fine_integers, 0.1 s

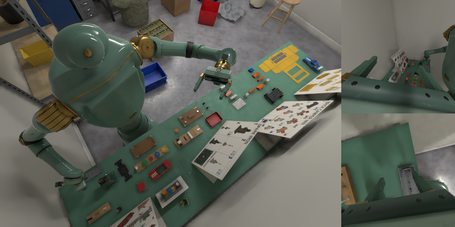R 154 -489 61, -7 -30 -95, -96 26 -2, 74. L 437 248 520, 17 -98 -7, -93 -14 -34, 110. Base. Camera 522 -117 1092, -23 30 -93, 76 65 2
15402,-48886,6087,17507,-23008,2928,7398,43746,24824,51973,12203,-14593,15396,11000,0,0,0

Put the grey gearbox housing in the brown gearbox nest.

13688,-46333,6162,17190,-23216,2879,7398,43738,24840,51961,12205,-14588,15395,11000,7,0,1
